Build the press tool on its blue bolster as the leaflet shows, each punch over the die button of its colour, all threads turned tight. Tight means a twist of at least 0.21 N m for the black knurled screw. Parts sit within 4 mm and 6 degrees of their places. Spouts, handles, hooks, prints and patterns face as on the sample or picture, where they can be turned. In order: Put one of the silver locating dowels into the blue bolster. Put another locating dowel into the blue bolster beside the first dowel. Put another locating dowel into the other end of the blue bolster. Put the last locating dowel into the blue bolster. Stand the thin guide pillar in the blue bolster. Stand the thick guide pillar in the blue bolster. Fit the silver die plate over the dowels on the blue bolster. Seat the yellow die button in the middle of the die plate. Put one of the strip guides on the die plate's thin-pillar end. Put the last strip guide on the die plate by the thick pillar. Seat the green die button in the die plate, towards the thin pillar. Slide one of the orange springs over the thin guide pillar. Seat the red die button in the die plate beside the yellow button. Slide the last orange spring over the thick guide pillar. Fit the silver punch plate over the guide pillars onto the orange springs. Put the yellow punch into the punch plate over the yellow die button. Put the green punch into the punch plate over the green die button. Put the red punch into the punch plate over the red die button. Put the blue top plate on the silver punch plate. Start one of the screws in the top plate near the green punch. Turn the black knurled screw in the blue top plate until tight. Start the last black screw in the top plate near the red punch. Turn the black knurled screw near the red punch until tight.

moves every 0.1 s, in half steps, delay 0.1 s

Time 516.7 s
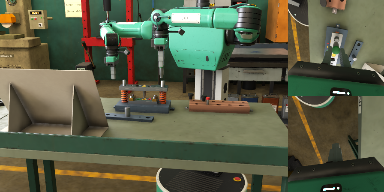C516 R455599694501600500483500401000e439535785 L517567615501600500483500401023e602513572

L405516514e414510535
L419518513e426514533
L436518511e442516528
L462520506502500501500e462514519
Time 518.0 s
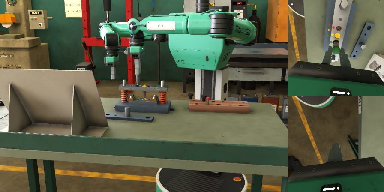C516 R455599694501600500483500401000e439535785 L493577619500600500483500401023e578519582

L503530500
L504532501
L503534502
L503532500
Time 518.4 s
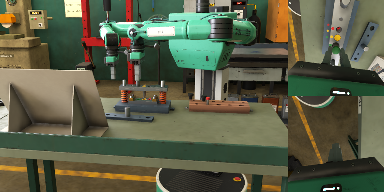C516 R455599694501600500483500401000e439535785 L493585619500600500483500401023e578523581

L503524500
L503516500
L503508500
hold
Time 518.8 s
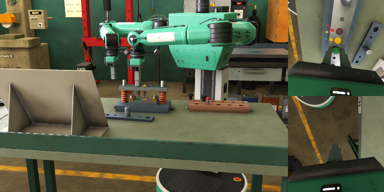C516 R455599694501600500483500401000e439535785 L492591619500600500483500401023e578527581

hold
L503502500500500500510
L503502500500500500509
hold
hold
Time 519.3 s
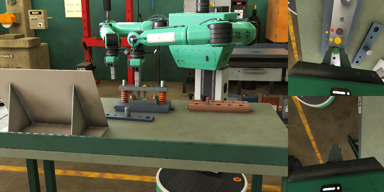C516 R455599694501600500483500401000e439535785 L492591619500600500483500401023e578527581

hold
hold
hold
hold
R513498493 L506490499
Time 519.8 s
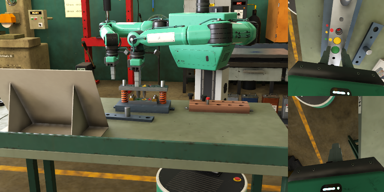C516 R455599694501600500483500401000e439535785 L492591619500600500483500401032e578527581

R528498481499500502530 L511480493e507484498
R550496465 L521478473
R571494449 L534484453
R584496439e455480386 L550492433
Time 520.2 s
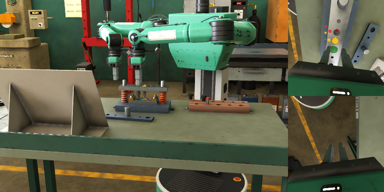C516 R461599690500600500483500401028e436535779 L494588616500600500483500401032e580524580

R589496435 L560498417
R592496435 L564502413
R592496435 L564504413e575502472
R592496435 L562504414e574500477
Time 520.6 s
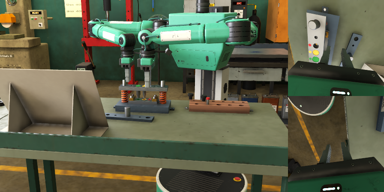C516 R480598676500600500483500401030e426531750 L506587599500600500483500401032e596525572

R592496435 L561506413e568504482
R592496435e513490350 L562508411
R589494435e526490357 L562508411
R590494434e537494362 L564508413
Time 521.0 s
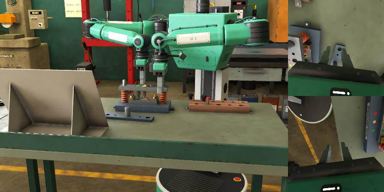C516 R499598661500600500483500401030e427528716 L519589579500600500483500401032e612525568

R592498435e548500367 L565510414
R592496435e556500376 L562506411
R591496436e559502389 L561508413
R589494438e565504398 L561508416
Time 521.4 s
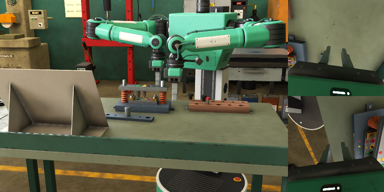C516 R519597646500600500483500401030e437527685 L533591559500600500483500401032e626527566

R588496437e573502404 L561506416
R589496435498498499500 L561506413
R589496435 L558508416
R588496437 L551508428
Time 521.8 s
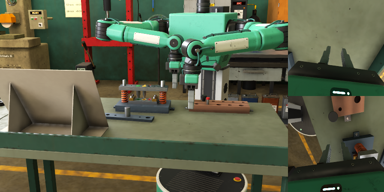C516 R539596631500600500484500401030e454527663 L546594539500600500483500401032e636529566

R587496438 L540508442
R587496438 L523512467
R584496439500500497500 L510516487
R573498446 L504512498
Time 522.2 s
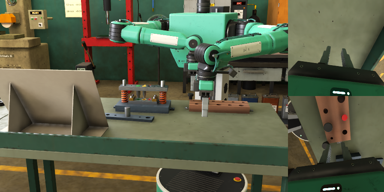C516 R559596616500600500484500401030e473529648 L555596526500600500483500401032e639531566

R559500457
R534508476
R513516490
R501512498
